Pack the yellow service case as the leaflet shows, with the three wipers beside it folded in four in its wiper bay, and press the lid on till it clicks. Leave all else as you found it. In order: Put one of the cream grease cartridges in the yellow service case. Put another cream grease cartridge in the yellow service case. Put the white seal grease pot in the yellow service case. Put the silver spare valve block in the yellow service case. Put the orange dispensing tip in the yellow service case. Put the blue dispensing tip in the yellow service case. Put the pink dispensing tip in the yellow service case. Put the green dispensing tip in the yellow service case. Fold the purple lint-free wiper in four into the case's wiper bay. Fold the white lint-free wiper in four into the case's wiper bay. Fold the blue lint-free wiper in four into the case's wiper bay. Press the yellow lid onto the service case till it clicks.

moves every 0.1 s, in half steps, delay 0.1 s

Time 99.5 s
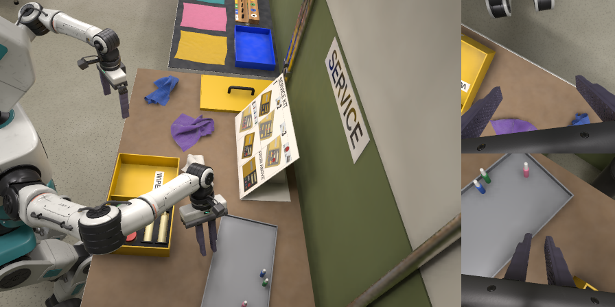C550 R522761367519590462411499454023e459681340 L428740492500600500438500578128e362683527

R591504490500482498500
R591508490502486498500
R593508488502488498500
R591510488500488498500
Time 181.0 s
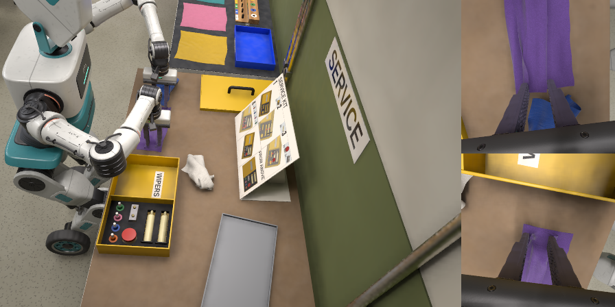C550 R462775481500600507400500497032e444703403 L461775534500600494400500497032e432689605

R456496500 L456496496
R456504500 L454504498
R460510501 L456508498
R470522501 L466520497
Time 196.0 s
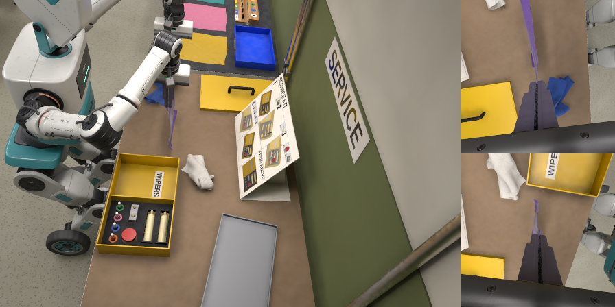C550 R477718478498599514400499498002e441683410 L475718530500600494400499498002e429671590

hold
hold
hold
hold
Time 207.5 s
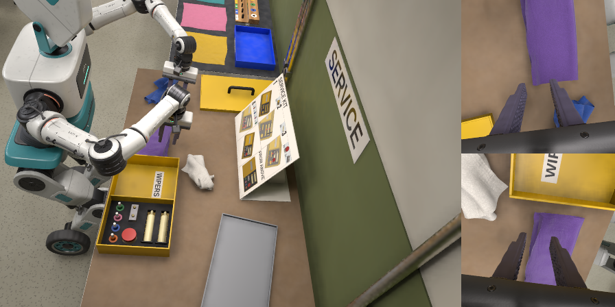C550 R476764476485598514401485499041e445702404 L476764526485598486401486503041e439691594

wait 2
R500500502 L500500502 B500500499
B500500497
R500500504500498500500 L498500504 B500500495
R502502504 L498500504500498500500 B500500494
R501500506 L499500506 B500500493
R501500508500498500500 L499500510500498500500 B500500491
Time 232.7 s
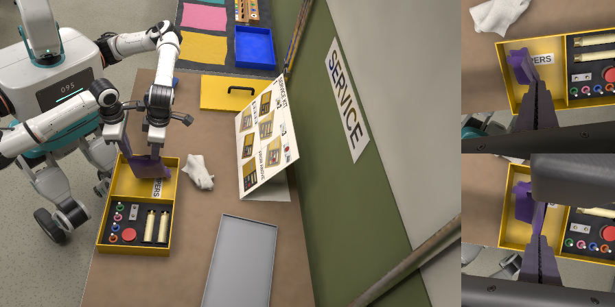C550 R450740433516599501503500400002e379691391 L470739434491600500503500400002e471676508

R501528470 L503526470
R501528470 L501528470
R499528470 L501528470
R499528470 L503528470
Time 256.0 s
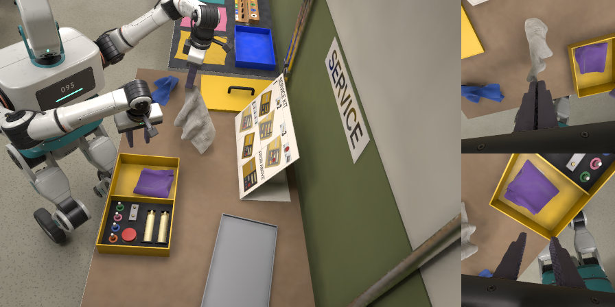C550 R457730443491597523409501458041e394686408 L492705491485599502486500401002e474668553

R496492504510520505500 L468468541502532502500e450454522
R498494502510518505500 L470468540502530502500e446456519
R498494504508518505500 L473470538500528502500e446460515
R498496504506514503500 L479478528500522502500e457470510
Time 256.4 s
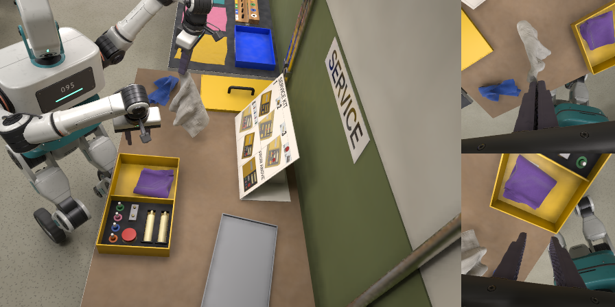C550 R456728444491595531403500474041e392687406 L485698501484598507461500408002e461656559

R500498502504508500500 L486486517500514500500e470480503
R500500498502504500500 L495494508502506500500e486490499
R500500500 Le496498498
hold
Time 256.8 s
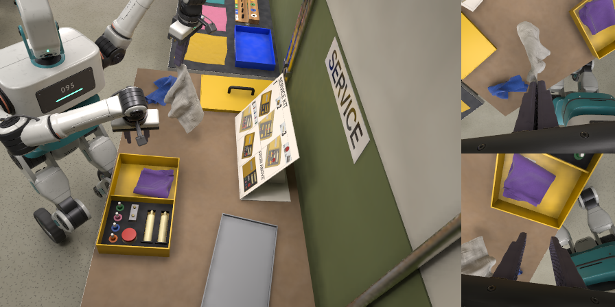C550 R456728444493594534402500480041e391687404 L482695504484598509453500412002e457654560

hold
hold
hold
hold
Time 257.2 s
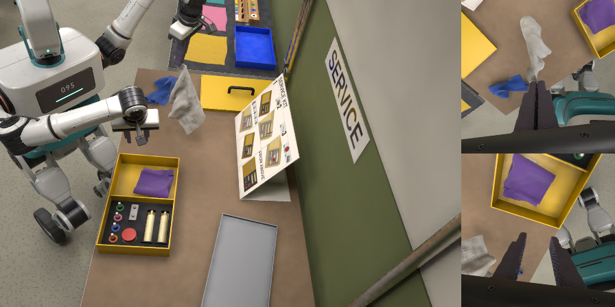C550 R456727444493594534402500480041e391687405 L482695505484598509453500412002e457654559

hold
hold
hold
hold
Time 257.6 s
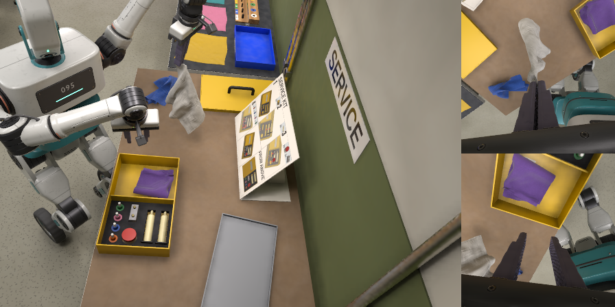C550 R456727444493594534402500480041e391687405 L482695505484598509453500412002e457654559

hold
hold
hold
hold
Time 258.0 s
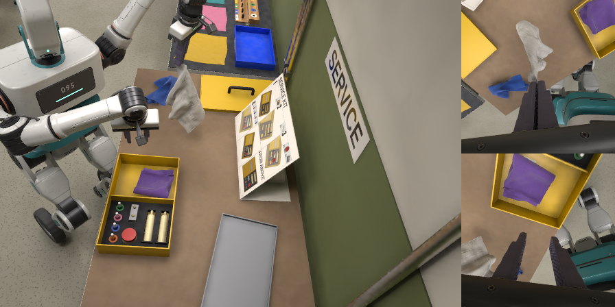C550 R456727444493594534402500480041e391687405 L482695505484598509453500412002e457654559

hold
hold
hold
hold
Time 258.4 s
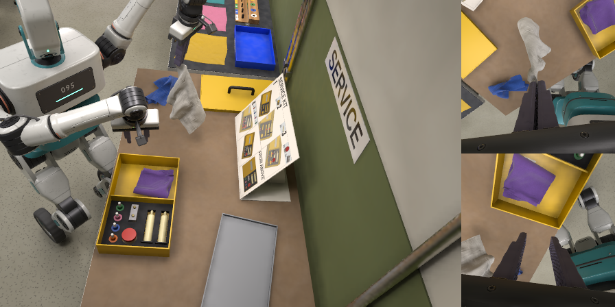C550 R456727444493594534402500480041e391687405 L482695505484598509453500412002e457654559

hold
hold
hold
hold
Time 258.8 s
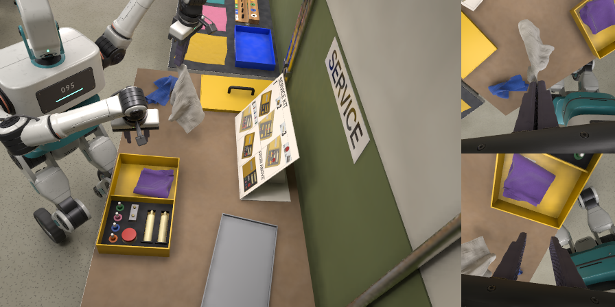C550 R456727444493594534402500480041e391687405 L482695505484598509453500412002e457654559

hold
hold
hold
hold
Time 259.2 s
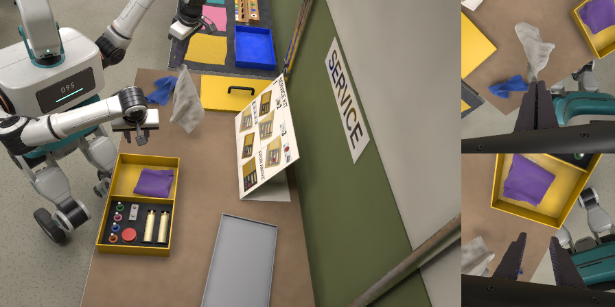C550 R456727444493594534402500480041e391687405 L482695505484598509453500412002e457654559

hold
hold
hold
hold
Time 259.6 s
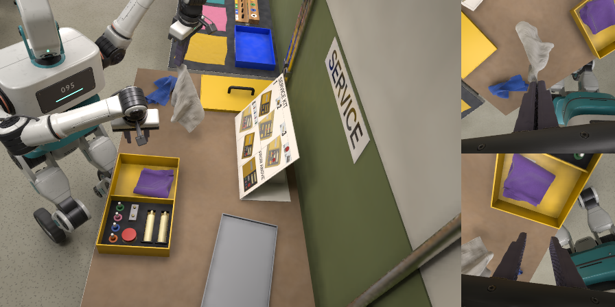C550 R456727444493594534402500480041e391687405 L482695505484598509453500412002e457654559

hold
hold
hold
hold
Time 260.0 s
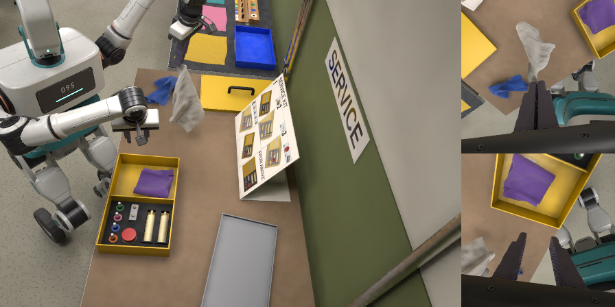C550 R456727444493594534402500480041e391687405 L482695505484598509453500412002e457654559

hold
hold
hold
hold
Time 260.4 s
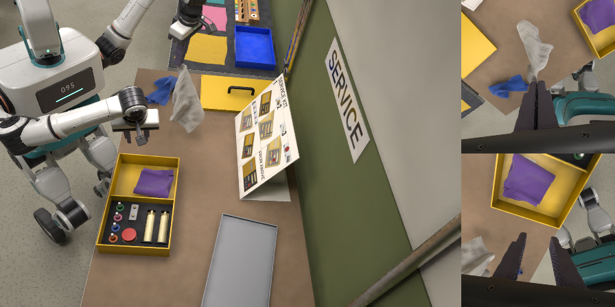C550 R456727444493594534402500480041e391687405 L482695505484598509453500412002e457654559

hold
hold
hold
hold
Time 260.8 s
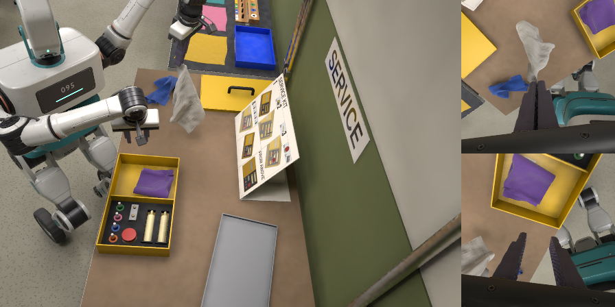C550 R456727444493594534402500480041e391687405 L482695505484598509453500412002e457654559

hold
hold
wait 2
R502502502504502500500
R501504506508506501500
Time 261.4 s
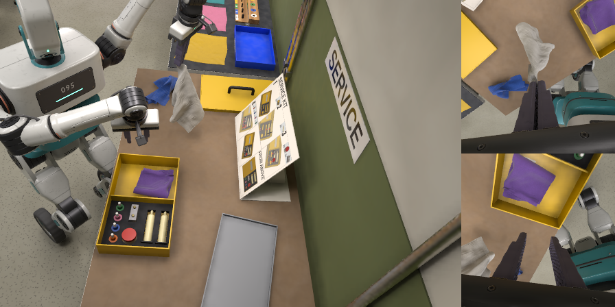C550 R456727444493594534402500480041e391688404 L482695505484598509453500412002e457654559

R505508510514510499500
R507510515520514500500
R509510517526516500500
R510512519526516498500
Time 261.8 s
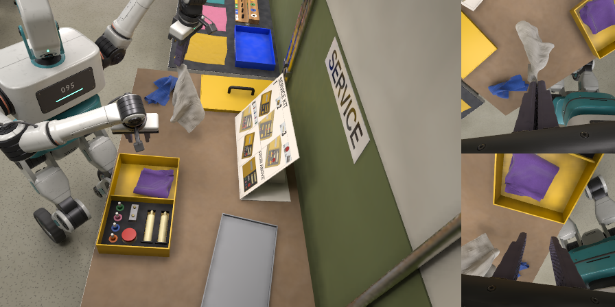C550 R457729447496589546401502488041e390693400 L482695505484598509453500412002e457654559

R510512519526516498500
R508510519526516500500
R508510519526516500500
R511510517526516498500
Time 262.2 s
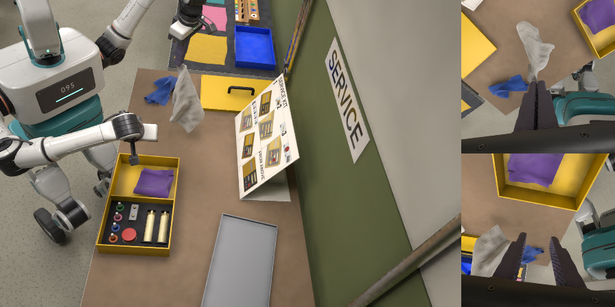C550 R460732451503578562400503501041e386701393 L482695505484598509453500412002e457654559

R511510517526518498500
R511510517526518498500
R511510517526516498500
R511510515526516500500
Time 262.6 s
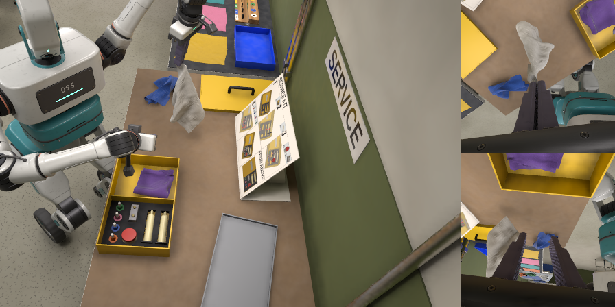C550 R462734454513564575401503515041e381710388 L482695505484598509453500412002e457654559

R511510513526516500500
R509508513524514500500
R507506511518510500500
R503504506510508499500e485512491
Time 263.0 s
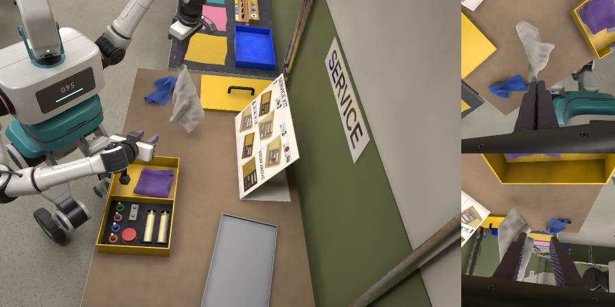C550 R464736457521551583403500525041e378717385 L482695504484598509453500412002e457654559

R502502504506504499500
hold
hold
hold
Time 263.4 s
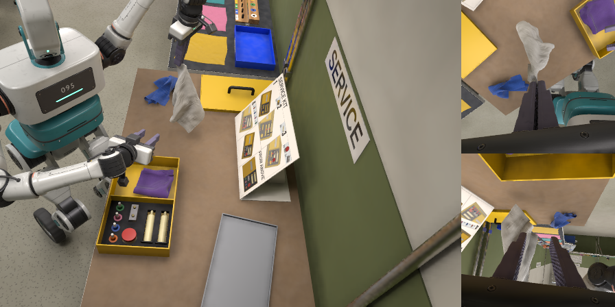C550 R464736458524546585404499528041e376719384 L482695505484598509453500412002e457654559

L500500500500496500500
L500500500500492500500
L500500498500484498500e505504506
L500498498500476498500e511508511
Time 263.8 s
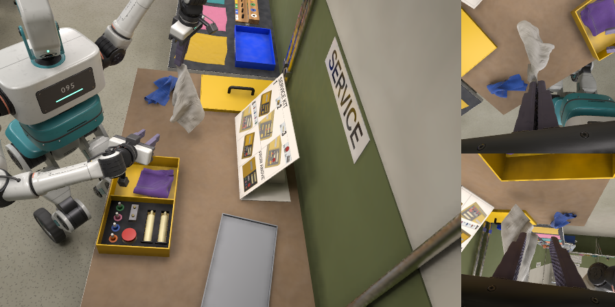C550 R464736458524546585404499528041e376719384 L482695504484598508459501409002e457654560

L502500500500470498500e511510511
L502500498500468498500e509510511
L500500498500470498500e511512511
L500498498500470498500e511512511
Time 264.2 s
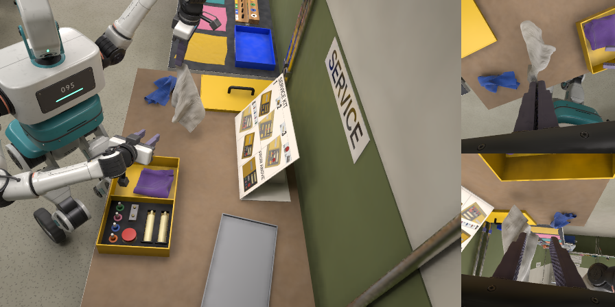C550 R464736458524546585404499528041e376719384 L482695504484599504481501402002e459656562

L502500500500468498500e509512509
L502500498500468498500e509510509
L502500498500470498500e509510509
L502500498500470498500e509510509
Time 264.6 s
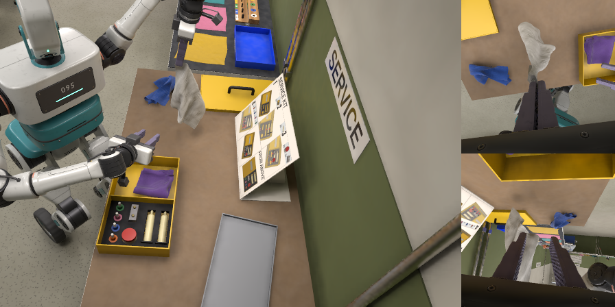C550 R464736458524546585404499528041e376719384 L483695504485599501504502400002e461659564

L502500498500470498500e509512509
L502498500500470498500e509510509
L502498500500468498500e507510509
L502500498500468498500e507510507
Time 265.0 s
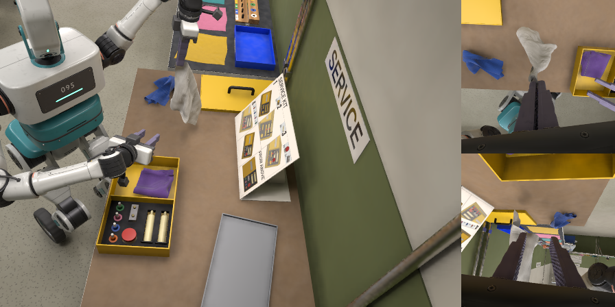C550 R464736458524546585404499528041e376719384 L483694504487599498527501404002e463661566

L502500498500470498500e507510507
L502500500500470498500e507510507
L502500500500470498500e508510505
L502498498500470498500e508508503
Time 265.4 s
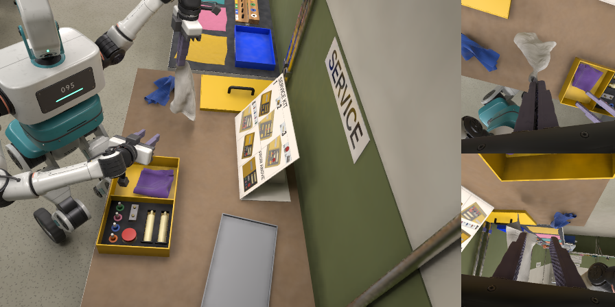C550 R464736458524546585404499528041e376719384 L484695503490599495549501413002e465663568

L502498498502468498500
L500500498502468500500e502502502
L498500496500470500500
L500500496500470500500e508508503
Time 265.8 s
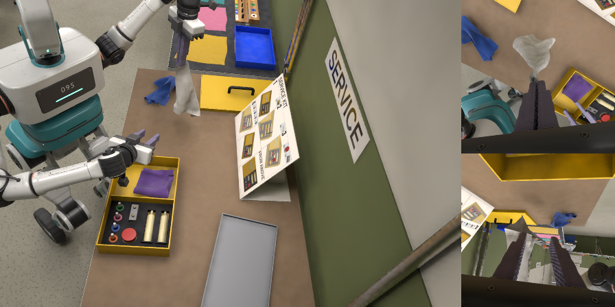C550 R464736458524546585404499528041e376719384 L484694503492599494568501427002e465664568

L500498496500468500500
L502500498500468500500e506508503
L502498498500470500500
L502498498500470500500e502504500
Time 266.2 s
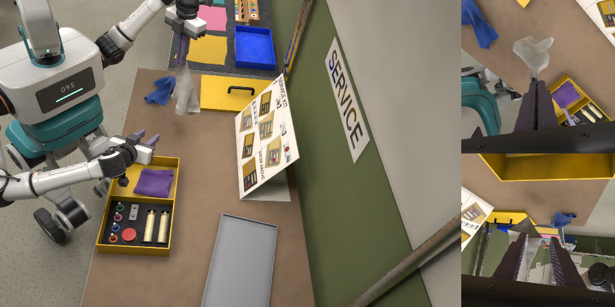C550 R464736458524546585404499528041e376719384 L484694502493599492583501445002e467665569

L500498496500470500500
L500500496500470500500
L500500496500468500500
L502500498500468500500
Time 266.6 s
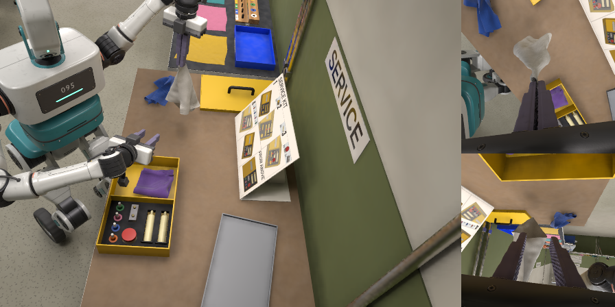C550 R464736458524546585404499528041e376719384 L484694501496599491594501466002e466665569

L502500498500470500500
L502498498500470500500
L500498498500470500500
L500500498500472498500
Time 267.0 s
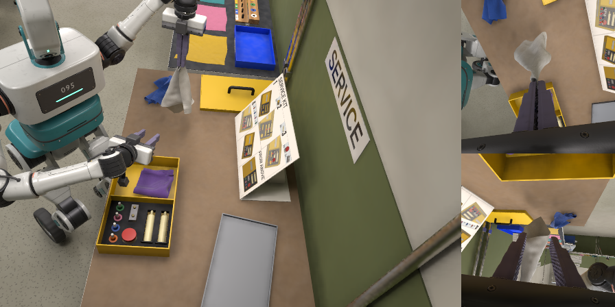C550 R464736458524546585404499528041e376719384 L485694501498599490599501488002e464664569

L500500498500480500500
L500500498500488500500
L502500500500494500500
hold
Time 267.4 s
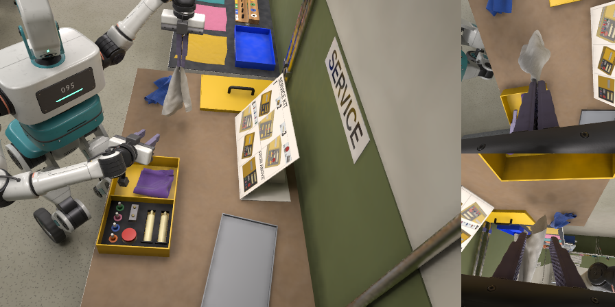C550 R464736458524546585404499528041e376719384 L485694501499599490600501499002e464663570

hold
hold
hold
hold
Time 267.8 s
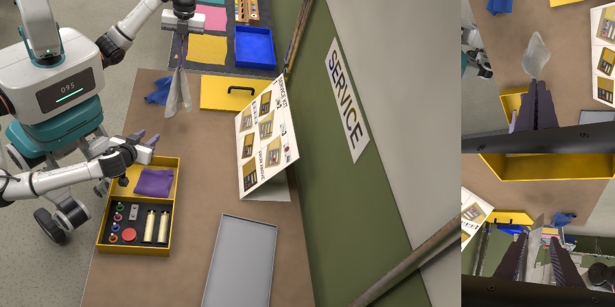C550 R464736458524546585404499528041e376719384 L485694501499599490600501499002e464663570

hold
hold
hold
hold
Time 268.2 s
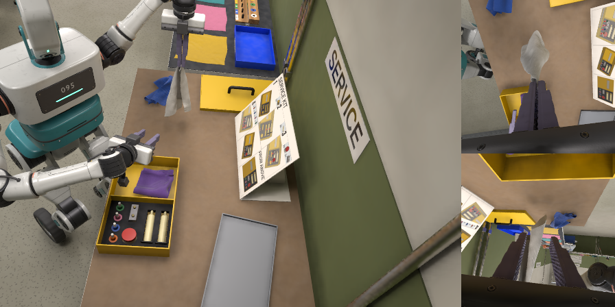C550 R464736458524546585404499528041e376719384 L485694501499599490600501499002e464663570

hold
hold
hold
hold
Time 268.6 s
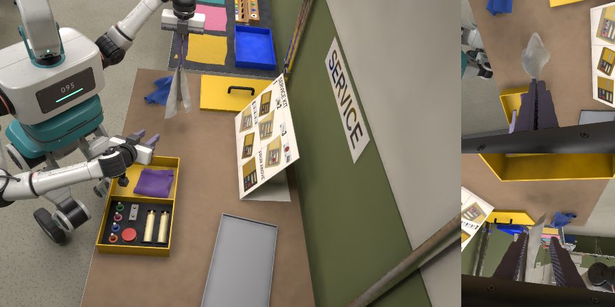C550 R464736458524546585404499528041e376719384 L485694501499599490600501499002e464663570

hold
hold
hold
hold
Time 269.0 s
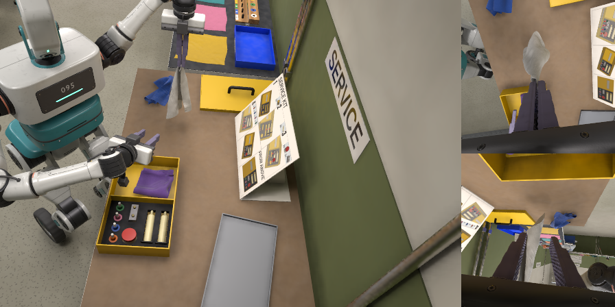C550 R464736458524546585404499528041e376719384 L485694501499599490600501499002e464663570

hold
hold
hold
hold
hold
